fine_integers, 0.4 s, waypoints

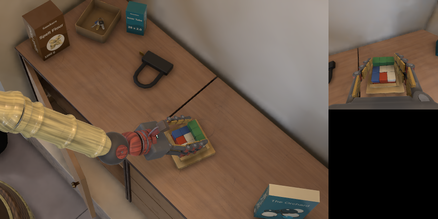R 821 -151 85, 87 9 -49, 7 -100 -6, 73. Base. Camera 471 -667 1305, 22 44 -87, 92 -38 4
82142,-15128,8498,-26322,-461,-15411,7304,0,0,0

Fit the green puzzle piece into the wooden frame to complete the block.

82152,-14914,7512,-26662,-807,-15564,6726,-39,40,2
